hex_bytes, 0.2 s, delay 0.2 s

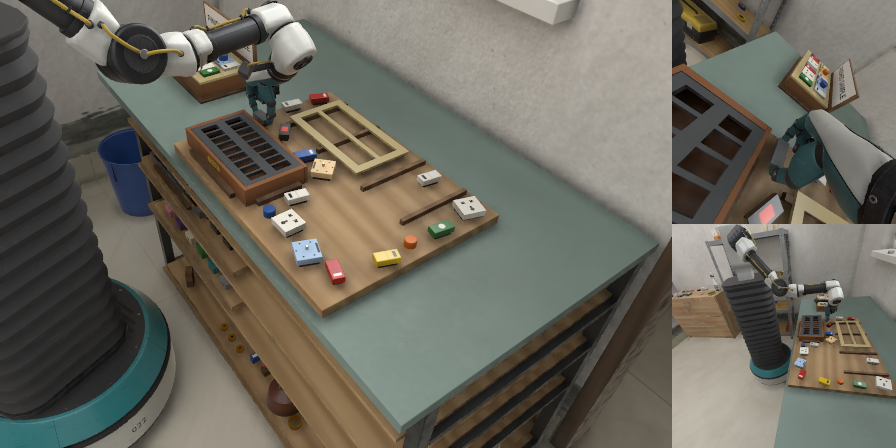R -140 695 1132, 0 100 0, -62 0 78, 24, tips 15 19 124, 15 74 125, 6 44 72, -10 40 64, -21 39 58. Base. Camera 743, 3 67 74, 100 -4 0

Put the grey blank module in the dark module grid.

8317D96D27E87D991CE6B8008008008008008008008007E98017FF7EE7FC8027F4800800800
